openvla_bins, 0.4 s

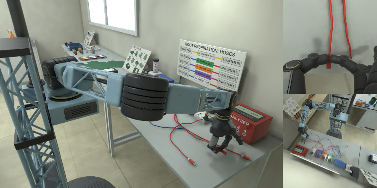R 387 274 876, 9 92 38, 86 -27 43, 1, tips 0 -15 158, 30 116 164, 0 9 161, -30 116 163. Base. Camera 659, 0 -90 -43

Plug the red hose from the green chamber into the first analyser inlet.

128 116 126 117 118 95 0 128 128 128 128 128 128 128 128 128 128 128 128 128 128 128
